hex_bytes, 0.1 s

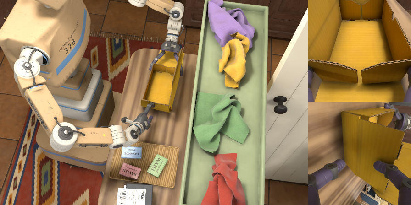R 5 1552 797, 40 52 76, 12 -85 52, 45, tips 0 -32 146, 0 30 146. L 77 1607 1056, -17 47 -87, -98 1 20, 126, tips 0 78 144, 0 -76 145. Base. Camera 1646, 1 88 48, 100 -1 0

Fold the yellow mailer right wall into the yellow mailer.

81C85E8767FC7FD808A3A800800800800800800800800800800800800071800800800800800800800800800
